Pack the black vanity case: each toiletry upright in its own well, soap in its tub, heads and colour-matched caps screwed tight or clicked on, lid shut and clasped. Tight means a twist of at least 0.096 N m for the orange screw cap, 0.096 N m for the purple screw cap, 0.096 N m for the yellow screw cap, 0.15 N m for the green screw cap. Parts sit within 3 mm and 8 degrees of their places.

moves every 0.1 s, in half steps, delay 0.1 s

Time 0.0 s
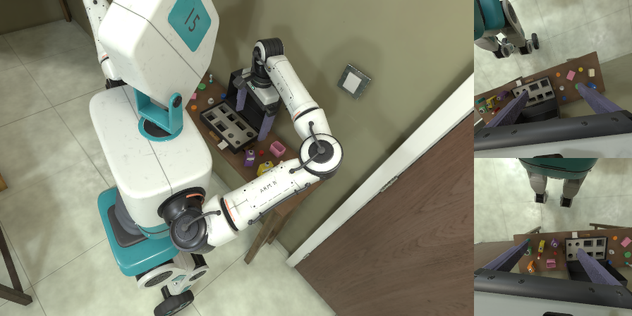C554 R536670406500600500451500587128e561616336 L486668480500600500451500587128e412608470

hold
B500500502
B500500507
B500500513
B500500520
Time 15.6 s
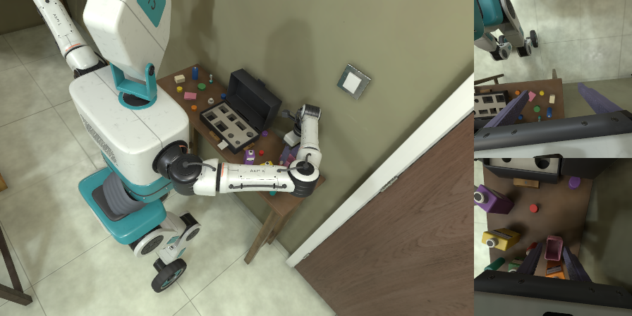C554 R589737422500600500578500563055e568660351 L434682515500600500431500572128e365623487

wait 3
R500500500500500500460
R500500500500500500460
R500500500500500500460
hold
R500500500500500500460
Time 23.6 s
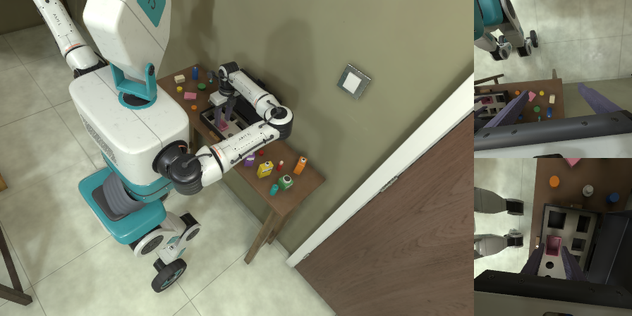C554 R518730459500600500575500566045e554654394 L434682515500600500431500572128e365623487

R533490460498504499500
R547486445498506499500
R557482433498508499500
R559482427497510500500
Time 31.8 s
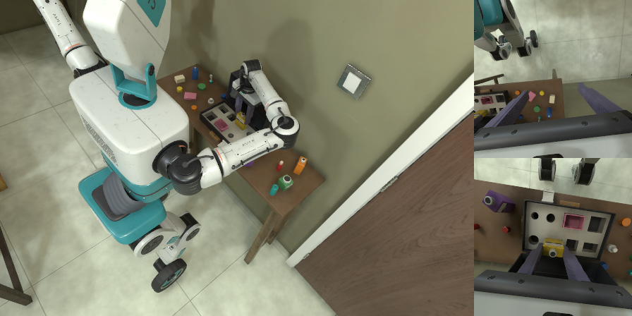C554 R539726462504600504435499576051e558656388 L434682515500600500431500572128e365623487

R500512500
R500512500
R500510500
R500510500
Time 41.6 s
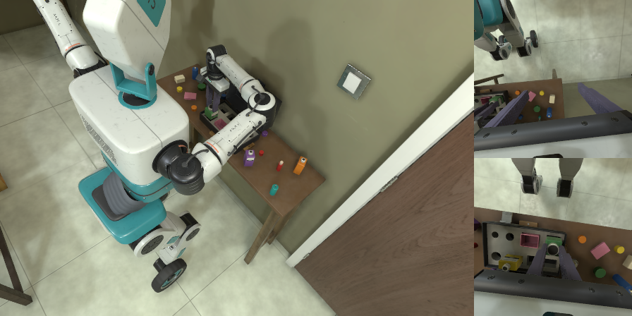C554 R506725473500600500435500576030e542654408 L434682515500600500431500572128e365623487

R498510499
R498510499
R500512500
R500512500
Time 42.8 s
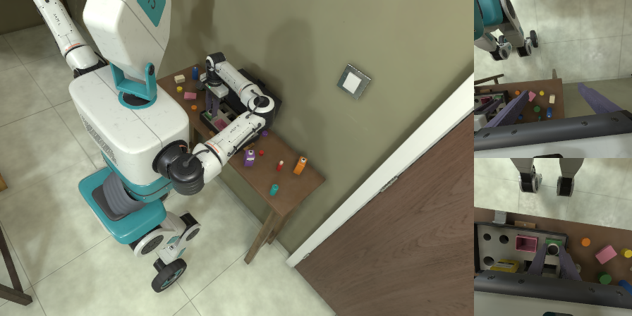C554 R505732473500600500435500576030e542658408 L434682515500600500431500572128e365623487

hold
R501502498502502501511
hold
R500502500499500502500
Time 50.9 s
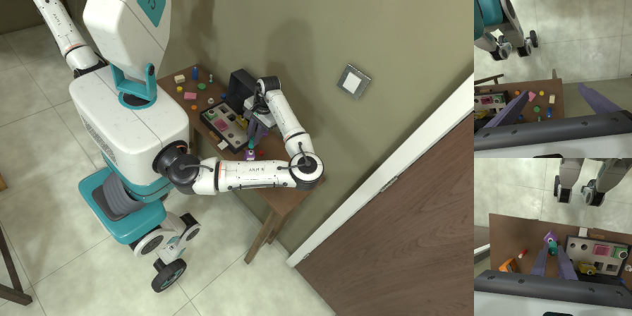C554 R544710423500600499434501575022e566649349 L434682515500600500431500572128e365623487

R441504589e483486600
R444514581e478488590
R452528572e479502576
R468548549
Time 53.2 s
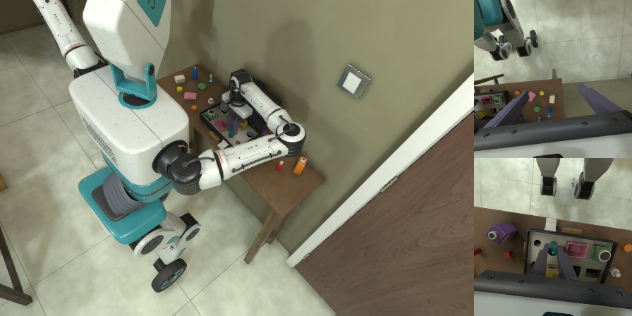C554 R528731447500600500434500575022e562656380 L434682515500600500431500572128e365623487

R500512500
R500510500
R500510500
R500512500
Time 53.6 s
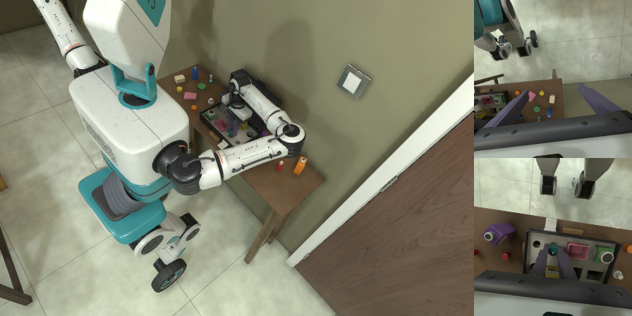C554 R528733447500600500434500575022e562657380 L434682515500600500431500572128e365623487

R500508500
hold
hold
R500502500500500500511
hold
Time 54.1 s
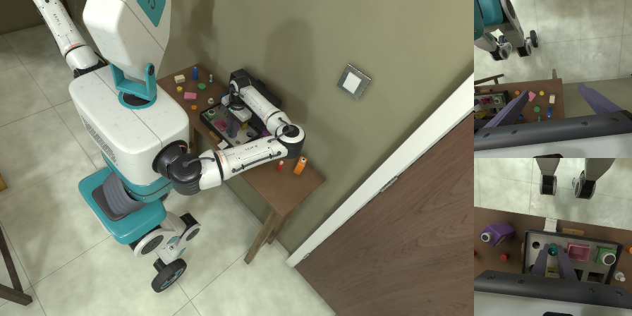C554 R528735447500600500434500575022e562658381 L434682515500600500431500572128e365623487

hold
hold
R500494500
R500482500
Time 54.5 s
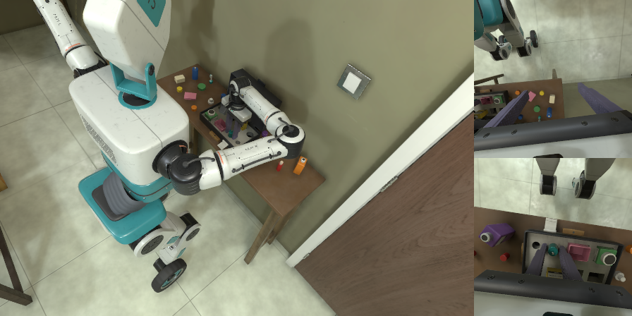C554 R528735447500600500434500575033e562658381 L434682515500600500431500572128e365623487

R500470500
R500466500
R499470502
R500484500
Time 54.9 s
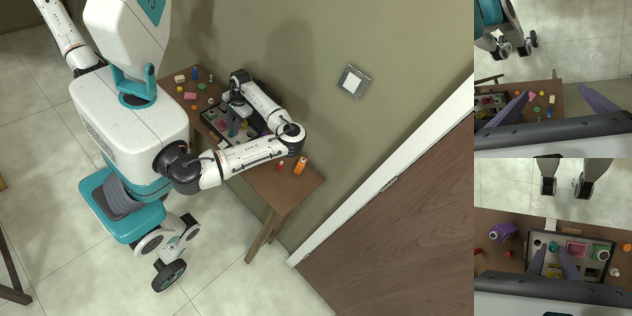C554 R528729447500600500434500575033e562655380 L434682515500600500431500572128e365623487

R500496500
R500500500
hold
R500496500500500500523
R500484500
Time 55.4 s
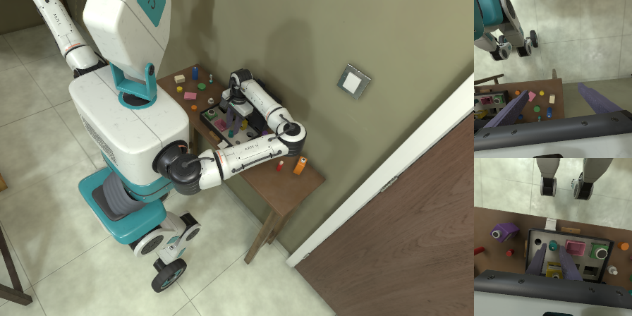C554 R528727447500600500434500575033e562654380 L434682515500600500431500572128e365623487

R508472496501502498500
R529470487501508498500
R550474476501518498500
R571484467503528497500
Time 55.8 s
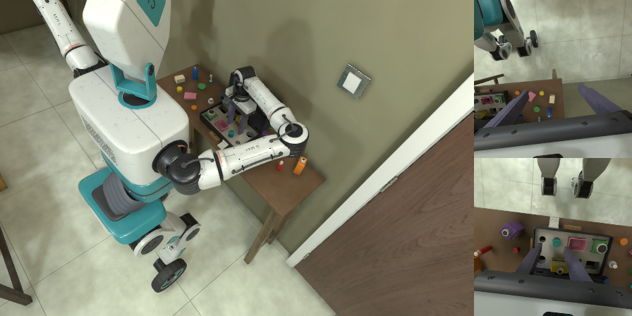C554 R532722445501600501438500578056e562652377 L434682515500600500431500572128e365623487

R586492461501536496500e515490437
R591494458502542494500
R592492459502546494500
R594492458501548493500
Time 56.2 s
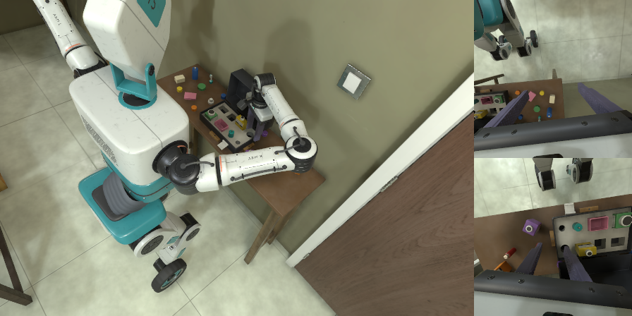C554 R551720437505600502463500593056e566651364 L434682515500600500431500572128e365623487

R594494458502552491500
R592494456502552491500
R592494456499550492500
R591492455498548493500
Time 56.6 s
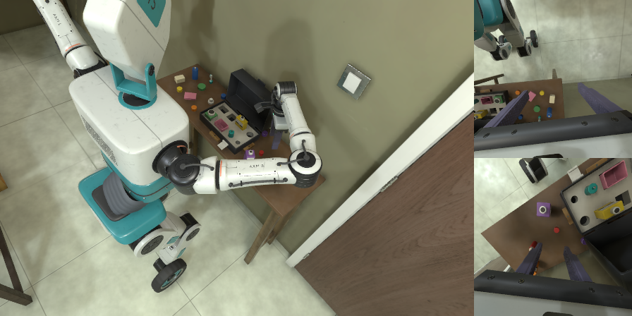C554 R572718427510599501501499600056e567651353 L434682515500600500431500572128e365623487

R591492455498546493500e499496479
R589494457498542493500e499494486
R584494460498534493500
R568498467499524494500
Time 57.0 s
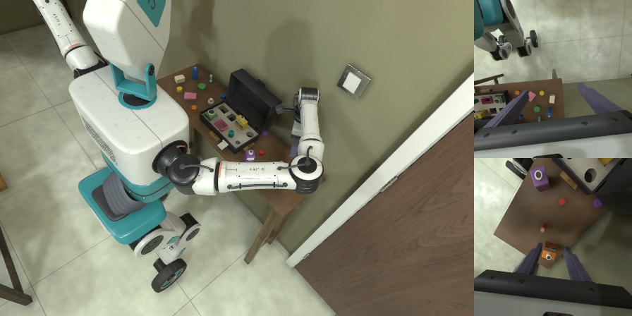C554 R592717418514599495534500594056e567651348 L434682515500600500431500572128e365623487

R547504477498516496500
R526516487
R510520498
R503514500
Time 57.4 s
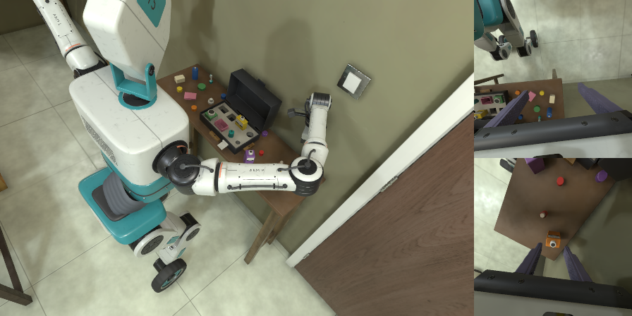C554 R601719413515599492543500590056e567652347 L434682515500600500431500572128e365623487

hold
hold
hold
hold
R498510499
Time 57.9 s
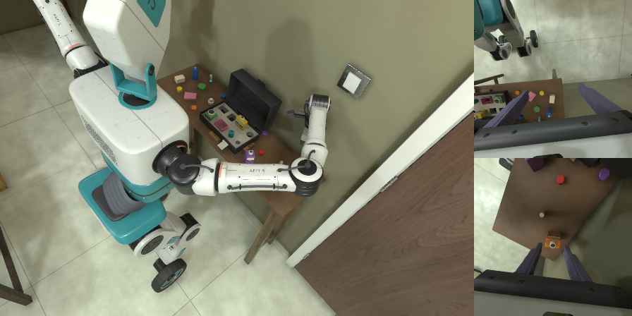C554 R601720413516598492543500590056e567653347 L434682515500600500431500572128e365623487

R498522499
R498538499
R498546499
R500540500
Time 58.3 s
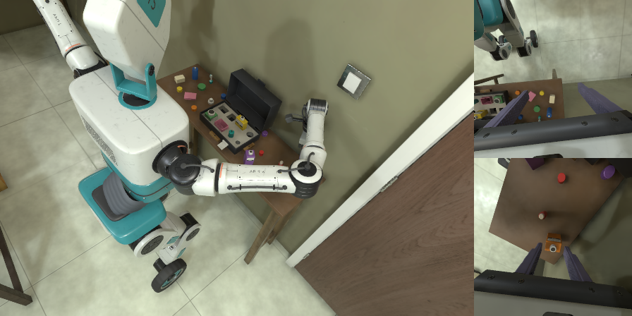C554 R600726413515599492543500590056e567655347 L434682515500600500431500572128e365623487

R500528500
R500514500
hold
R500500500
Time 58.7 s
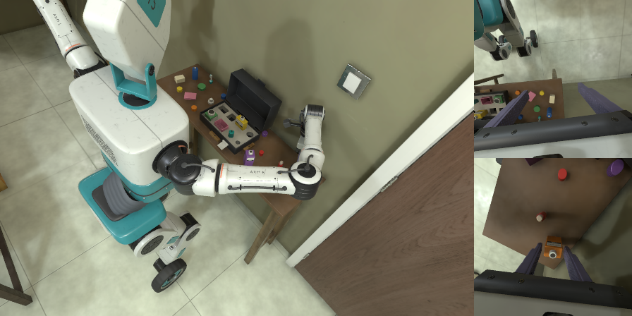C554 R600731413516599492543500590056e568657347 L434682515500600500431500572128e365623487

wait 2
R500500500500500500460
R500500500500500500460
R500500500500500500460
R500500500500500500460
R500500500500500500490
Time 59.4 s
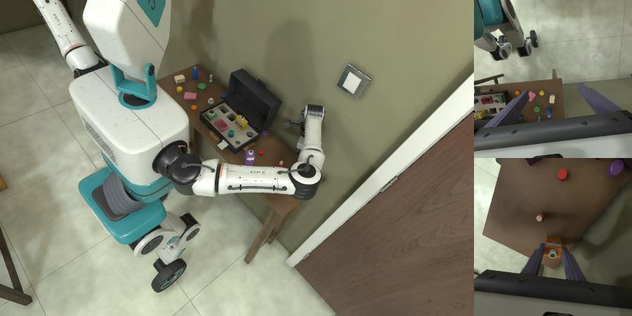C554 R600731413516599493543500590043e568657347 L434682515500600500431500572128e365623487

R500500500500500500490
R500500500500500500490
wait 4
R500484500
R500464500
R500438500
R499418502e494464501
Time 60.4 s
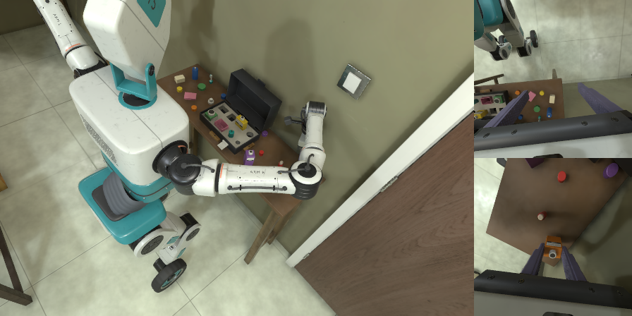C554 R600726413516599493543500590043e567656347 L434682515500600500431500572128e365623487

R485410509500496500500e494458508
R468416518500492500500
R444442534500486500500
R424470546499478502500
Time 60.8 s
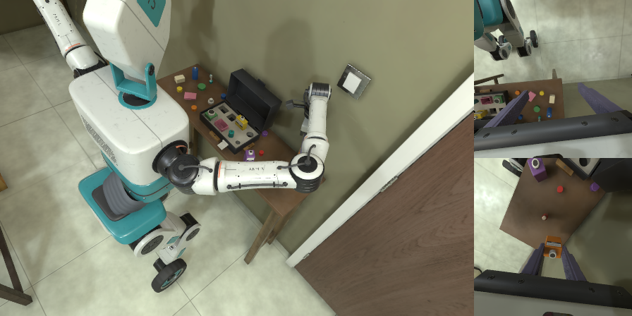C554 R596707416516598494539499592043e566648347 L434682515500600500431500572128e365623487

R413490553499472502500
R409498555500470500500
R411502556500468500500
R412502558499466502500e493488546
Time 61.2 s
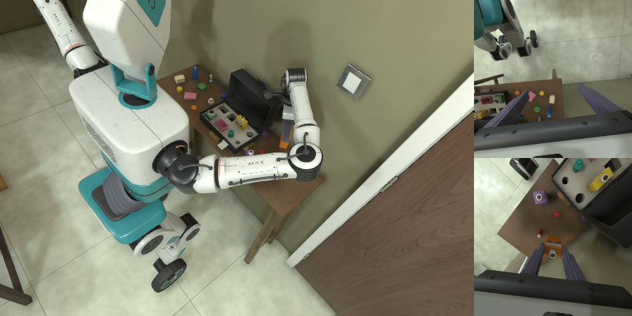C554 R576705428518598497519500598043e565645354 L434682515500600500431500572128e365623487

R412502560500464503500e490486551
R414500564502462501500
R421500569502460501500
R424500575502460501500
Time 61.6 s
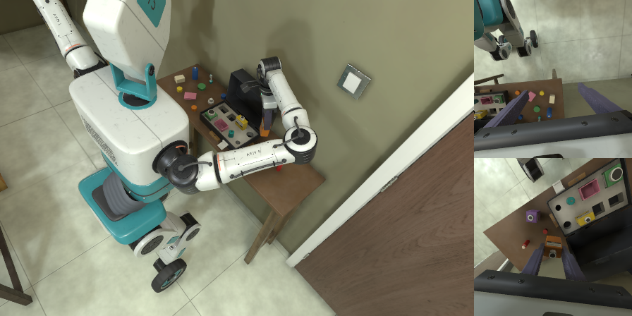C554 R557705441517598502490500600043e563643365 L434682515500600500431500572128e365623487

R427502577500462500500
R430502580500464500500
R430500583502464501500
R432500584502464501500
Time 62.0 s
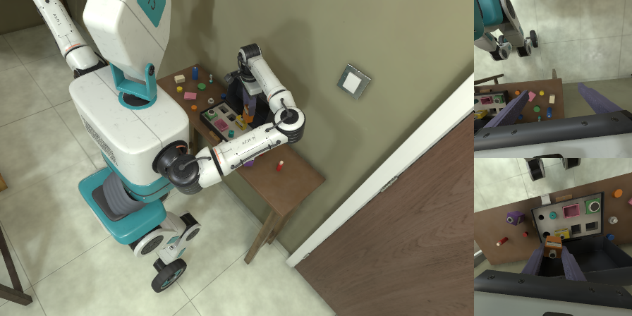C554 R541705459516599506462501593043e558643382 L434682515500600500431500572128e365623487

R433502582503468500500e452498575
R434504581503472500500
R440514575503476500500
R448530564503480500500
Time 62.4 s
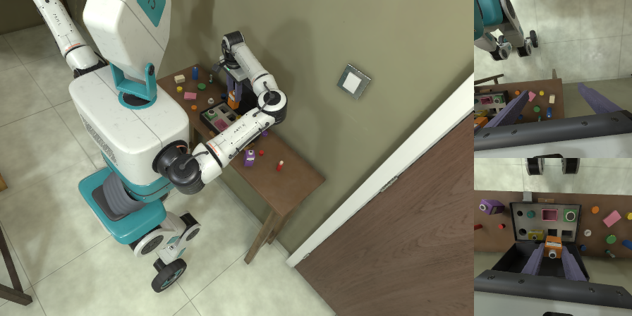C554 R526706477514599510441500581043e547643399 L434682515500600500431500572128e365623487

R465548543501486498500
R481558526
R494552511502498501500
R497538503
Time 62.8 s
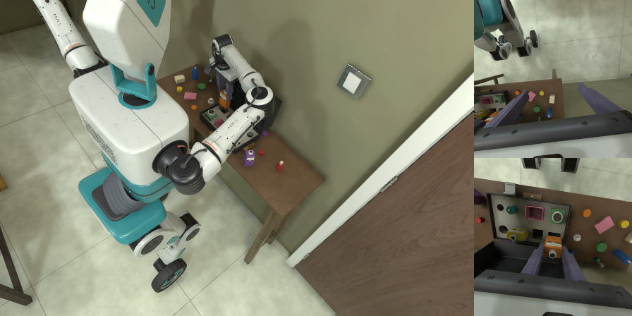C554 R519717485513598511435500576043e540649408 L434682515500600500431500572128e365623487

R501520498
R500506500
hold
hold
hold
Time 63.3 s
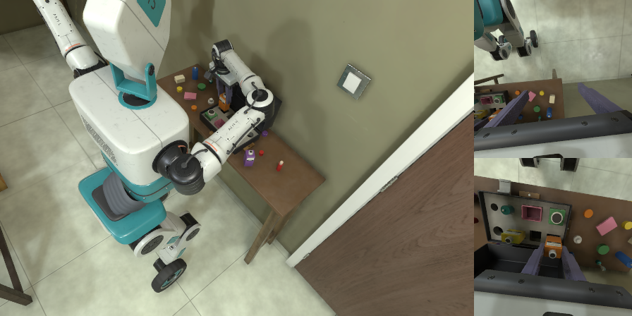C554 R519721485513599512435500576043e540651409 L434682515500600500431500572128e365623487

R501502498
R501508498
R500512500
R502512501
R502510501
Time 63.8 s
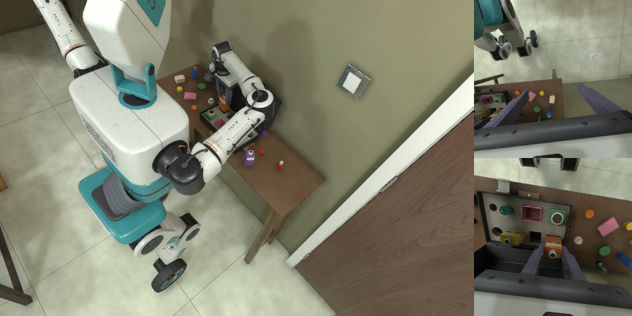C554 R519722485513599511435500576043e541652409 L434682515500600500431500572128e365623487

R500510500
R500510500
R500512500
R500512500
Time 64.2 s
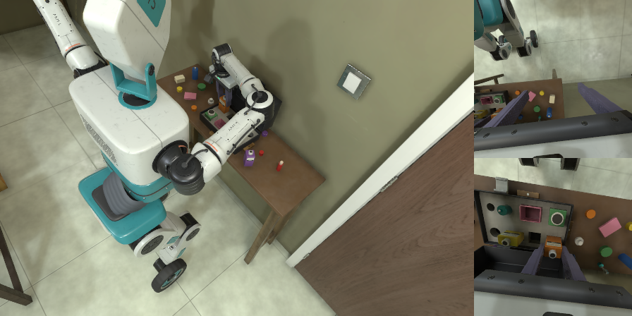C554 R519725485513598512435500576043e541653409 L434682515500600500431500572128e365623487

R500510500
R498510499
R498512499
R500512500
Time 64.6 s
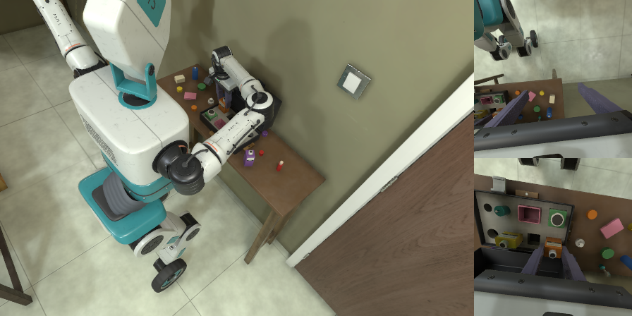C554 R519727485513599511435500576043e541654409 L434682515500600500431500572128e365623487

R502510501
R502510501
R500508500
hold
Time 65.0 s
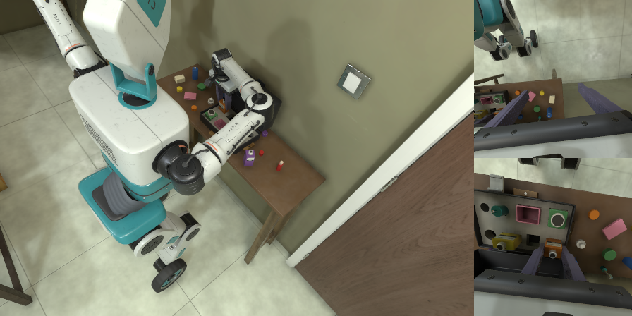C554 R519730485513599511435500576043e541656409 L434682515500600500431500572128e365623487

R500502500
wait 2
R498500499500500500510
hold
R500500500
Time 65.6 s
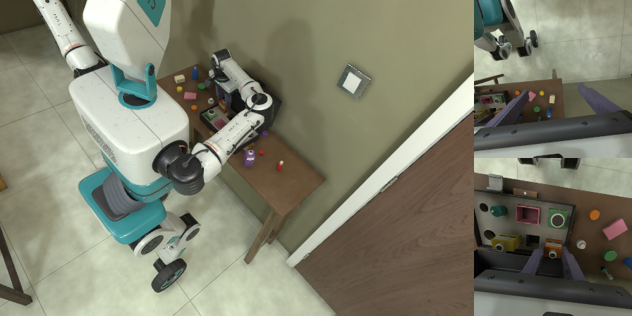C554 R519730485513598512435500576043e541656409 L434682515500600500431500572128e365623487

hold
hold
hold
R500484500
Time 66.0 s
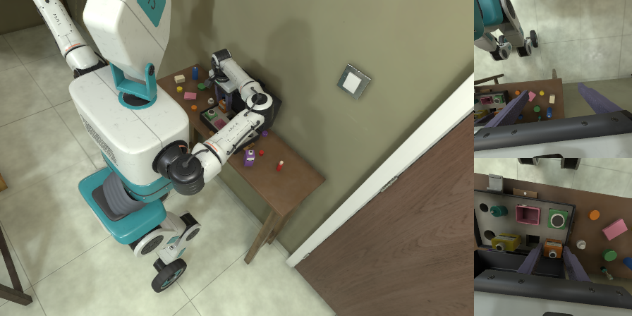C554 R519730485513598512435500576053e541656409 L434682515500600500431500572128e365623487

R501466498
R510444490
R520434475499502502500
R539452452497508503500
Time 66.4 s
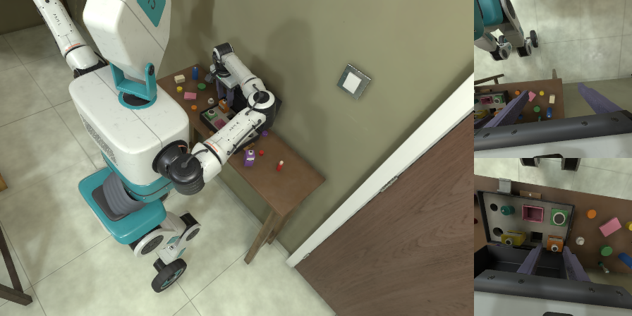C554 R520723484513598512435500576053e542652408 L434682515500600500431500572128e365623487

R558478431497512503500
R567496420496514505500
R568504416496516505500
R566508415495518503500
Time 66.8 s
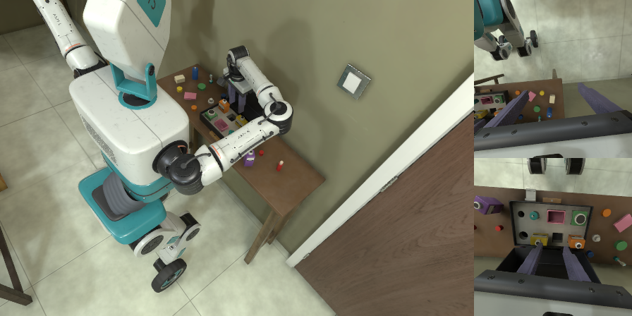C554 R533716468511599509442499581053e552649395 L434682515500600500431500572128e365623487

R568510416493520505500e539500423
R568510416495522506500
R568508416495522506500
R568508416495520506500
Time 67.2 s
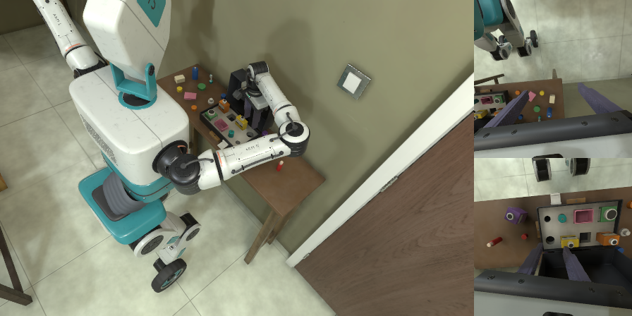C554 R549718450508600505455499590053e562650376 L434682515500600500431500572128e365623487

R567508418495520506500
R567508418495520506500
R566508415498518506500
R568508416498516506500e503506420
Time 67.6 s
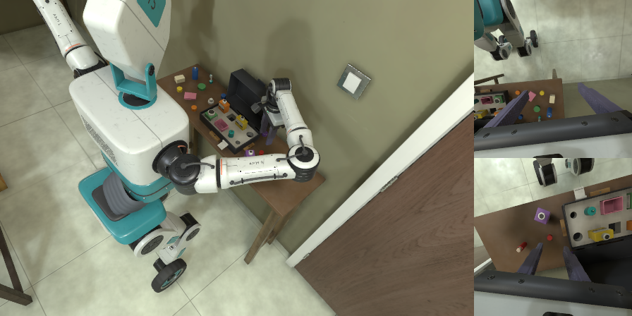C554 R564720432504600501469500595053e567653358 L434682515500600500431500572128e365623487

R566506419497516503500
R557506433497512503500
R547508445499508502500
R528518466
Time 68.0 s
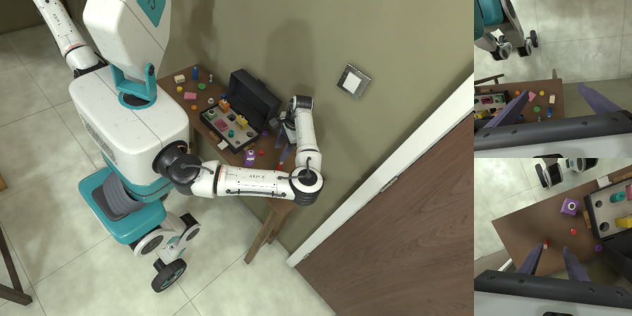C554 R577722415500600501479499598053e567655341 L434682515500600500431500572128e365623487

R510524488
R501518498
hold
hold
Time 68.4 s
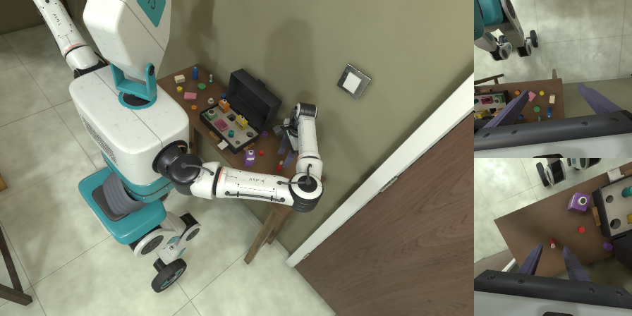C554 R579726412500600500480500598053e567657338 L434682515500600500431500572128e365623487

hold
hold
R500510500499502502486
R498522499
R498536499
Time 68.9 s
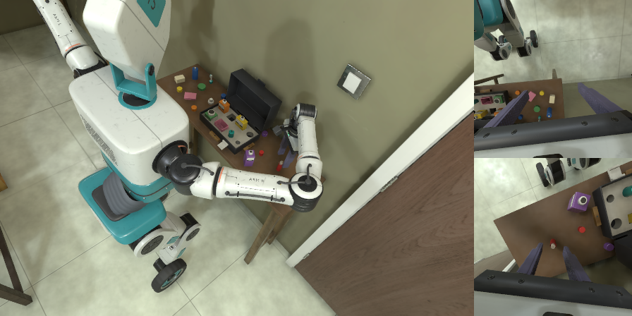C554 R579727412500600500481500598053e567657338 L434682515500600500431500572128e365623487

R498544499
R500540500
R500528500
R500514500
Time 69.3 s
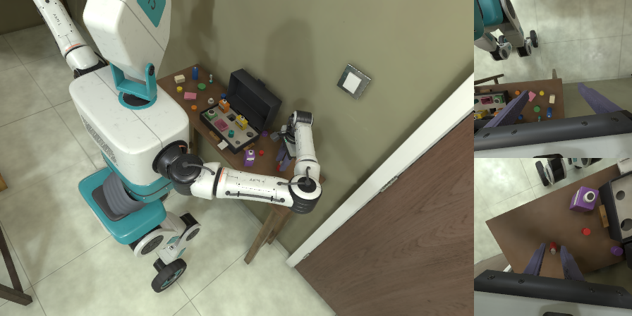C554 R579735412500600500481500598039e567660338 L434682515500600500431500572128e365623487

hold
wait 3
R500500500500500500461
hold
hold
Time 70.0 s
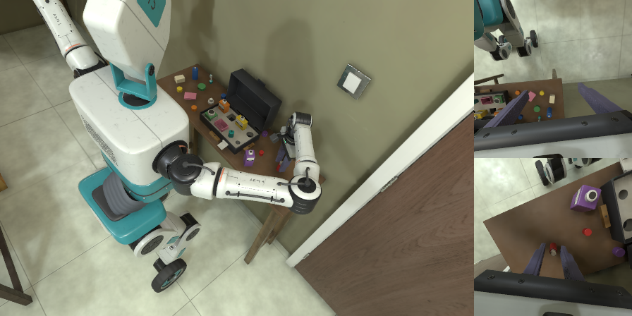C554 R579736412500600500481500598039e567661338 L434682515500600500431500572128e365623487

hold
hold
hold
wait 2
R500486500
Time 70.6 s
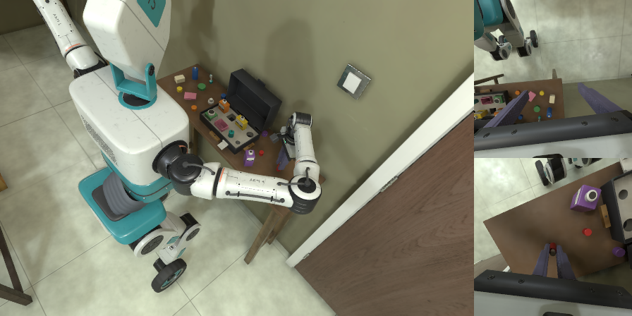C554 R579737412500600500481500598017e567661338 L434682515500600500431500572128e365623487

R499468502
R487454507500504500500
R472448516500512500500e500476510
R451458532500524500500e501476527
